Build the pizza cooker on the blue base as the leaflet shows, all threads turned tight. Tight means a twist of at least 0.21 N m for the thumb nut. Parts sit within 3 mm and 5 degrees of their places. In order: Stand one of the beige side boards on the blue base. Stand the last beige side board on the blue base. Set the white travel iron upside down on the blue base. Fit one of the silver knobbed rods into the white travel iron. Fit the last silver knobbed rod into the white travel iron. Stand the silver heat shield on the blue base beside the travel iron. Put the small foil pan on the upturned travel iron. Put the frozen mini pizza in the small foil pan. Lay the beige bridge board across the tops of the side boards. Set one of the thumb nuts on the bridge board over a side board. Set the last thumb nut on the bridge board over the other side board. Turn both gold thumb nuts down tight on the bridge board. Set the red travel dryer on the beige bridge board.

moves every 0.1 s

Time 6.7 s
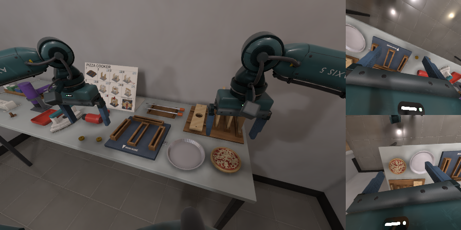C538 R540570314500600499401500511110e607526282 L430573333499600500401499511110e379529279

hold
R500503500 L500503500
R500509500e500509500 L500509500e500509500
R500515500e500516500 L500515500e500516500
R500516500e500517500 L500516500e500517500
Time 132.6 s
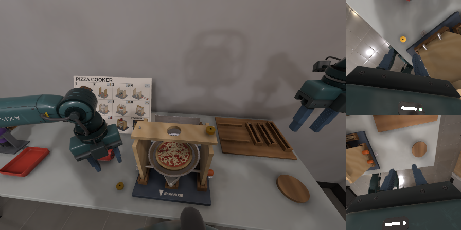C538 R588563313499600499600501496045e628532255 L450597307500600499585500553050e379535280

L499554500500478500500e503517505
L499554500500479500500e505515508
Re500502501 L500546500501482500500e505515507
L500535500500486500500
L500522500500491500500
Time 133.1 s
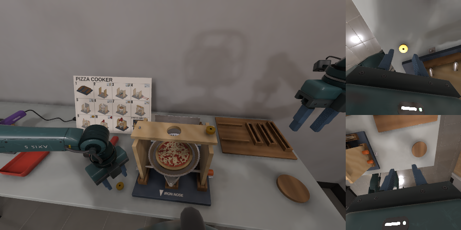C538 R588563313499600499600501496045e628533255 L449622307500600499562500578050e381544283

hold
hold
L500499500
L500500500500500500500
R494500501500498500500 L500504500
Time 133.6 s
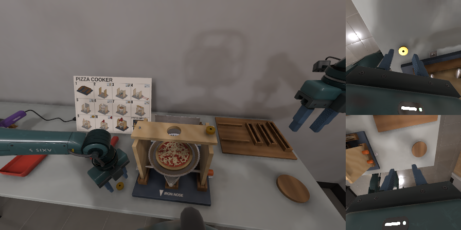C538 R587563313499600499600501496045e628533255 L449625307500600499559500580050e381545284

R483500502500495500500 L500512500501499500500
R468501503500490499500e491495518 L500518500
R455501505500486499500e485492527 L500519500
R446500506501483500500e479493534 L500513500500500500468
R443500506501482500500e475493536 L500506500
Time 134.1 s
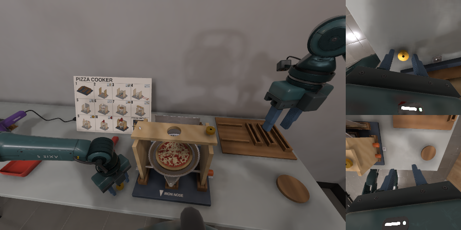C538 R567564315500600499598500519045e622531266 L449633307500600500559500581043e383548285

R442501506500482500500e472486534
R442501506500483500500e468483533 L500500500
R442501506500483500500e465488533
R443501506500483501500e461494533
R449500506500484501500e463496528
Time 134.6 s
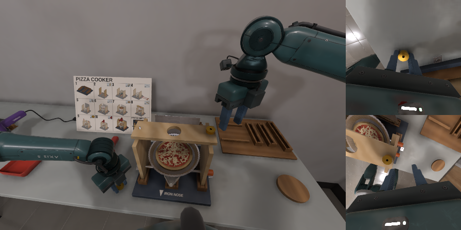C538 R537564318500600499588500548045e604524284 L449633307500600500559500581027e383548285

R461500504500488500500
R476500502500492500500
R490501501
R498500501
R500500500
hold
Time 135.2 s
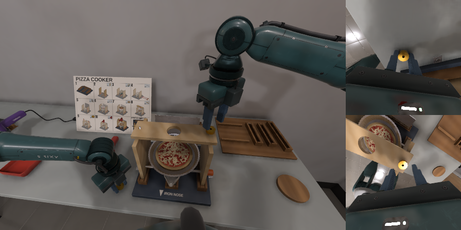C538 R528564319501600499583500556045e595524290 L449633307500600500559500581027e383548285

R500505500 L500495500
R499512501500500501500 L500486500
R499518502 L500473501
R499518501 L501460503500499500500
R500514500500500500473 L500452504500497500500e494480494
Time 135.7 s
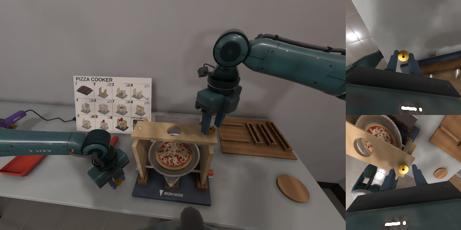C538 R528570319500600499583501556045e596527290 L449622308500600500558499581027e381544283

L500449505500496500500
L500448506500496500500
R500500500 L500448506499496500500
L500449507499496500500
L500449507500496501500
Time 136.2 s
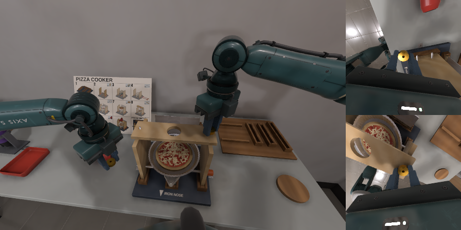C538 R528572319500600499583501556026e596528290 L450595311501600500552500585027e379535281

R500500500500500500492 L504450508500496501500e506479505
L510451510500495500500e511478510
L519456513500495500500e519478518
L529464516500495500500e527478525
L537472520500495500500
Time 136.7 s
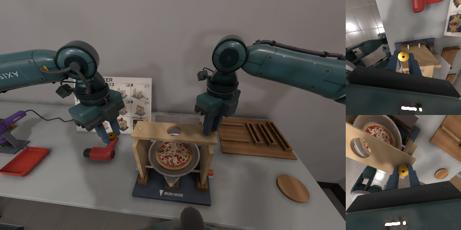C538 R528572319500600499583501556025e596528290 L457571316500600500544500590027e387524288

L540478524500495500500
L535484523500496500500
L526490519500497500500
L516495513
hold
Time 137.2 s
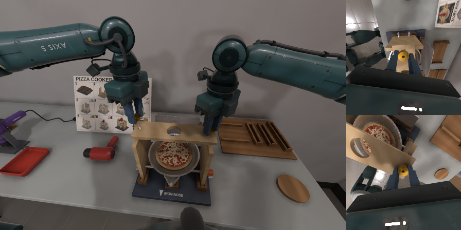C538 R528572319500600499583501556025e596528290 L473563326500600500539500592027e402518299

hold
hold
L500500500
L501504500
L501512499501500499500
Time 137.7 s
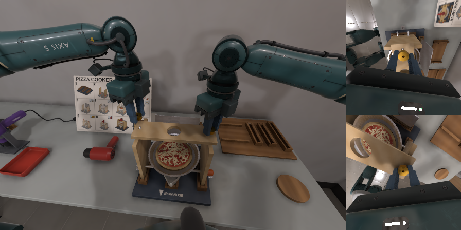C538 R528572319500600499583501556025e596528290 L473564327500600500539500592027e403518299

L501516499
L500515499
L500512499
L500509499
L500506500
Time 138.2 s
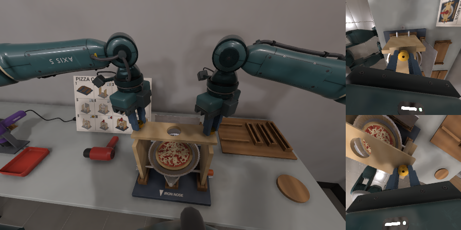C538 R528572319500600499583501556025e596528290 L474571326501600501539499592027e402521300

hold
hold
hold
R500500500500524500490e500495499 L500501500501524500500
R500500499500549500500 L500501500501548500500
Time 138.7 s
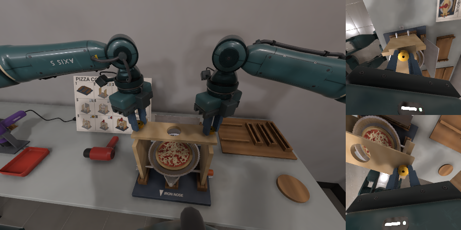C538 R528572319500600499593501537025e596528290 L474571326501600501558499582027e402522300

R500500499500561500500 L500501501501560500500
R500500500500561500500e501492498 L500501501501561500500e500505501
R500500500500561500500 L500501501502561500500
R500500500500561500500 L500501501502561500500
R500500500499562500500e500492498 L500501501502561500500
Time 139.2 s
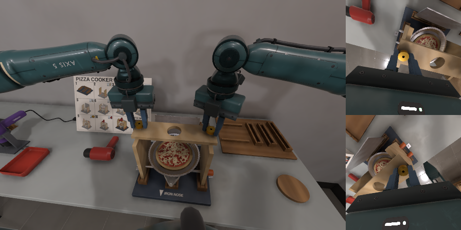C538 R528572319500600500576500434025e596524289 L474571326501600501599499487027e402525301

R501500500499562500500 L500501501501561500500
R501500500500562500500 L500501501501561500500
R500500500500561500500e499490498 L501501502501561500500e501504501
R500500500499562500500 L501501501502561500500
R500500500499562500500 L500501501502561501500
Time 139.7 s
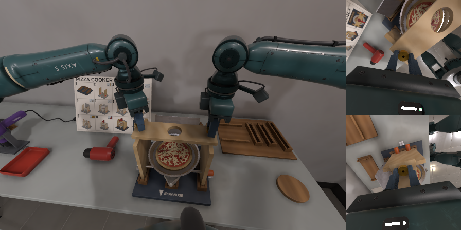C538 R528572319499600500476499403025e596520288 L474572326502600501535500406027e402528301

R500500500499562500500e499490497 L500501501501561501500
R500500499499561500500 L500501501501561501500
R500500499499561500500 L500501501501560501500e501502501
R500501499499562500500 L500501501502561500500
R500501499499561500500e497488497 L500501501502561500500
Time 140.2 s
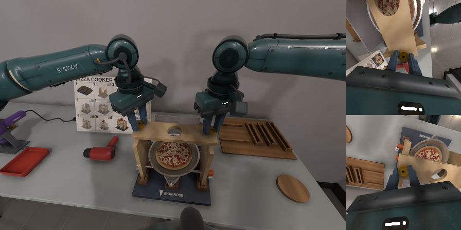C538 R528572319500600500402500478025e596515286 L474572326501600501433501426027e402530302

R500501499499561500500 L500501500501561500500
R499501499499561500500 L500501500501560501500
R500501499499562500500e496488496 L501501500501561501500
R500501499499561500500 L500501500501561501500
R500501499500561500500 L500501500501561500500e499504500
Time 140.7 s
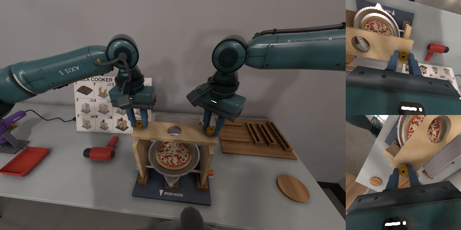C538 R528572319500600500435500576025e594508284 L474571327501600501403501524027e403533303

R499501499500562500500 L500501499501561500500
R500501500500558500500e495487496 L500501499501557501500
R500501500499537500500 L500501500501537501500
R500501500500515500500 L500501500500515500500
hold
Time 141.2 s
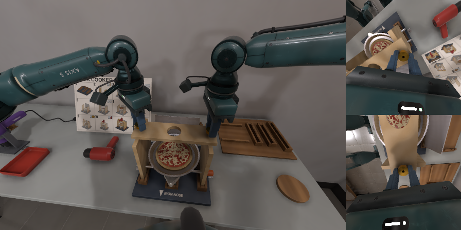C538 R528572319500600500497500600025e592504283 L474572326501600501438500578027e403535303

hold
R500501500500499500511 L500501500500500501510
L500501500500500500509
R500500500
L500499500500499500500
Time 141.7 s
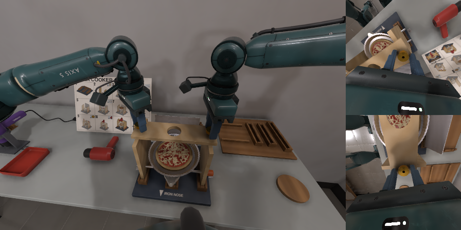C538 R528572319500600499496501600036e592504283 L474572326501600501438500579036e403535303

R500499500500496500500 L500499499500496500500
R500500500500477500500 L500500500500476500500
R500500500500456500500 L500500500499454500500
R500500500500445500500e504511504 L501500500499442499500e500494499
R500500500500442500500 L501500500499440499500
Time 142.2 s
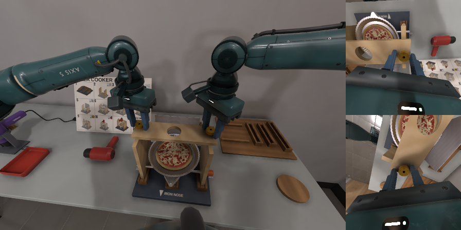C538 R528572319500600500439500579036e593507284 L474572326501600501403501525036e403534303

R500500500500442500500 L500500500499440499500
R500500500500442500500e503511503 L500500500499440500500
R500500501500442500500 L500500501499439500500
R500500500500443500500 L500500500499440499500e498494498
R500500500500443500500 L499500500500440499500
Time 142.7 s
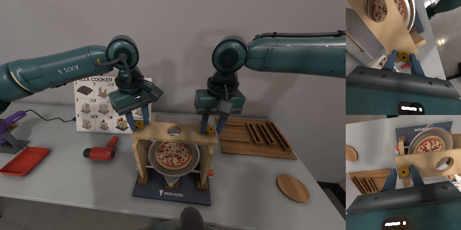C538 R528572319500600500401500488036e595513286 L474572326501600501432501427036e402531302

R500500500500442500500e501509503 L500500500500440499500
R500500500500442500500 L500500500499440500500
R500500501500442500500 L500500500499440499500
R500500500500442500500e501508503 L500500500499440499500e499493498
R500500500500442500500 L500500500499439499500
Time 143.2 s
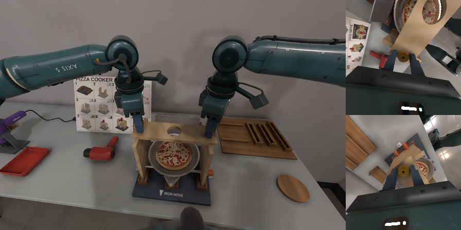C538 R528572319500600499460499408036e596519287 L474572326501600501532501405036e402529302

R500500500500442500500 L500500500499439500500
R500501500500442500500e500507502 L500501500499440500500
R500501500500442500500 L500500500499440499500
R500500500501442500500 L500499500500440499500
R500500500501443500500e500507502 L500500499499440500500e500492498
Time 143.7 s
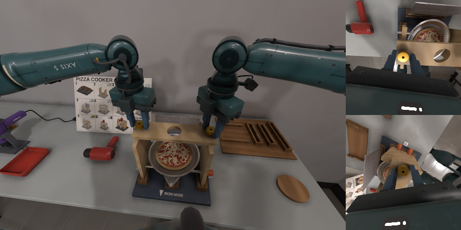C538 R528572319500600499558500419036e596523289 L474572327501600501599499483036e402526301

R500500500500443500500 L500501500499440500500
R500500500500442500500 L500500500499439499500
R500500500500444500500e500505501 L500500500499442499500
R500500500500452500500 L500500500499451500500
R500499500500464500464 L500500500499462500464
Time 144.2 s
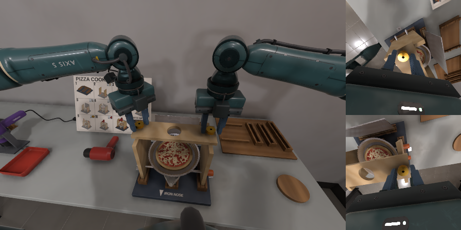C538 R528572319500600499600500499036e596526289 L474572327501600501569499572036e402523300

R500500500500480500500 L500500500500479500500
R500500500500492500500 L500500500500492500500
hold
hold
hold
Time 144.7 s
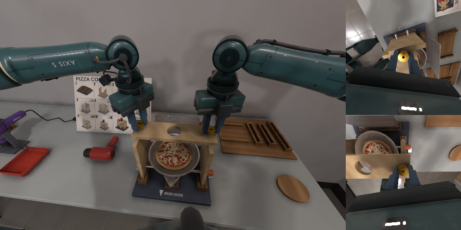C538 R528572319500600499599500511026e596527290 L474572326501600501559499581027e402523300

hold
hold
R500501500500504500500 L500500500500504500500
R500501500500523500500 L500500500500523500500
R500501500500543500500e501494498 L500500500501545500500e501502501
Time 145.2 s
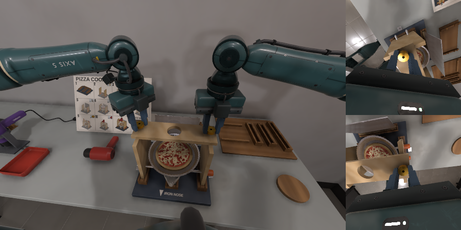C538 R528572319500600499599500490025e596526290 L474572326501600501575499566027e402523300

R500501500500555500500 L500500500501556500500
R500501500500557500500 L500500500501558500500
R500501500500557500500e500492498 L500500501501559500500
R500501500500557500500 L500500501501558500500
R501501500500557500500 L500500501502558500500
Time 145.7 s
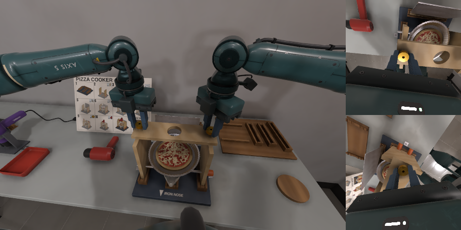C538 R528572319499600499544500410025e596523289 L474572326501600501595499469027e402526301

R501501500500557500500e500492498 L500500500502558501500e500503500
R500501500500557500500 L500500500501559501500
R500501500499557499500 L500500501501559501500
R500501500499557499500e498491498 L500500501501559501500
R500501499500557500500 L500500501501558500500
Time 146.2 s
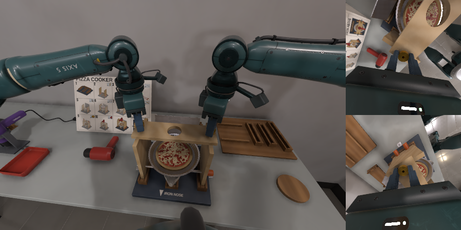C538 R528572319500600500447499415025e596518288 L474572326501600500520500402027e402529302

R500501499500557500500 L500500501502558500500e500501500
R500501499499557500500 L500500501502558500500
R500501499499557500500e498489497 L500500500502559500500
R500501499499557500500 L500500500501559501500
R500501499499557500500 L500500500502559501500
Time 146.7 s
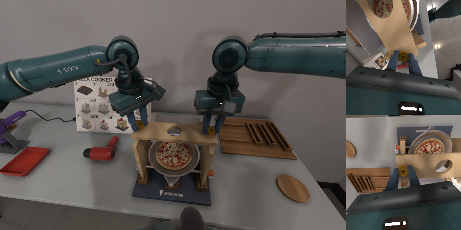C538 R528572319500600500400500501025e595513286 L474572326501600501426501433027e402531302

R500501499500557500500e497490497 L500500500501559500500
R500501499500556500500 L500500500501558500500
R500501499499557500500 L500500500501558500500
R500501499499557500500e496488497 L501500500501558501500e501501500
R499501499500557500500 L501500500501559501500
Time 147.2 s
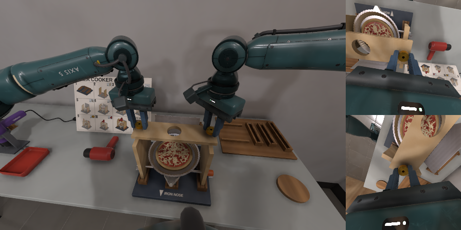C538 R528572319500600500448500586025e594508284 L474572326501600501405501530027e402533302

R499501499500557500500 L500500500501559501500
R500501499499553500500e495488496 L499500500501555501500
R500501499499535500500 L499500500501536501500
R500501499500514500500
L500500501
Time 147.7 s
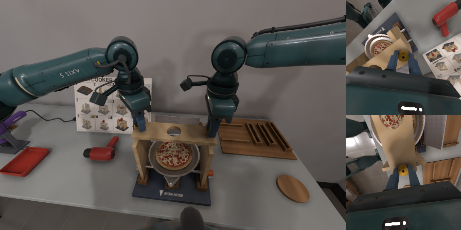C538 R528572319500600500508500600025e592503282 L474572326501600501441500581027e403535303

L500500501500500500500
hold
hold
R499501499500499500511 L500500500501500500510
L500500500500500500509
hold
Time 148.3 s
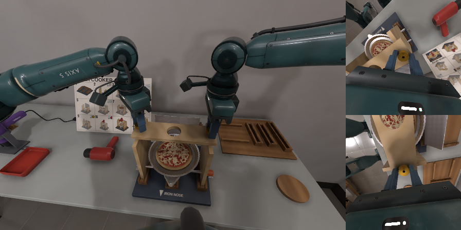C538 R528572319500600500507500600036e592503283 L474572326501600501441500581036e402535303

R500500501
R500500501500496500500 L500500500500497500500
R500499500500475500500 L500500500500478500500
R500499500500453500500 L500500500500458500500
R501500500500441500500e504513504 L501500500500447500500
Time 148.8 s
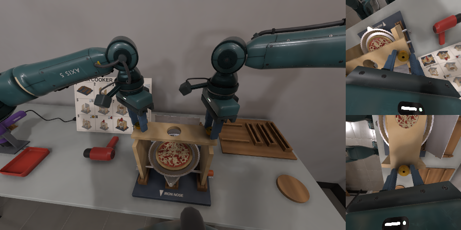C538 R528572319500600500474500596036e593506284 L474572326501600501420500560036e403534303

R500500501500439500500 L501500500499445499500e500493499
R500500501500438500500 L500500500499444499500
R500500500500438500500 L499500500499445499500
R500501500500438500500e503512504 L500500500499445499500
R500500500500438500500 L500500500499445500500
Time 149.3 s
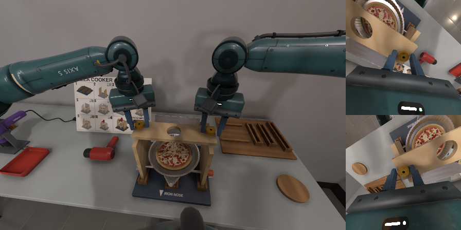C538 R528572319500600499402500520036e595513286 L474572326501600501406502466036e402532302

R500500500500438500500 L500500500499444500500
R500500500500438500500e501509503 L500500500499444499500
R500500500500438500500 L500500500500445499500
R500500500500438500500 L500500499500445500500
R500500500500438500500e501509502 L500500500499445500500e500493499
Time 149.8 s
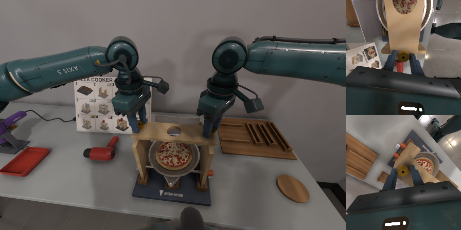C538 R528572319500600499438499421036e596519287 L474572326501600501477502403036e402530302

R500500500500438500500 L500500500499444499500
R500500500500438500500 L500500500499445499500
R500500500500438500500e501508502 L500500500499445499500
R500500500501438500500 L500500500499445500500
R500500500501438500500 L500500500499444500500
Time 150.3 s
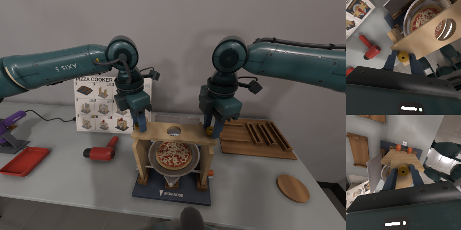C538 R528572319500600499543500410036e596522288 L474572326501600501569500427036e402528301

R500501500500438500500e500507502 L500500500500444500500e500493498
R501500501500438500500 L500500500500445499500
R500500500500437500500 L500500499499445499500
R500500500500438500500e499506502 L500500500499445499500
R500500500500438500500 L500500500499445500500
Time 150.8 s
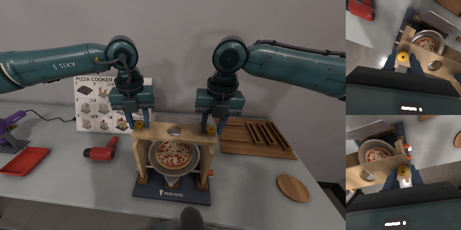C538 R528572319500600499600500499036e596527290 L474572326501600501598498518036e401525300

R500500500500440500500 L500500500499446500500
R500500499500449500500e500505501 L501500500499454500500
R500500500500462500464 L500500500499466500464
R500500500500478500500 L500500500500481500500
L500500500
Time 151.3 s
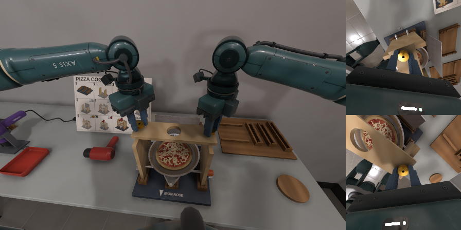C538 R528572319500600499571501570026e596529290 L474572326501600501564499577026e402523300

L500500500500499500500
R500500500500504500500 L500500500500503500500
R500500500500524500500 L500500500500521500500e500500500
R500500500500546500500 L500500500501541500500
R500500500500558500500e501492498 L500500500501552500500
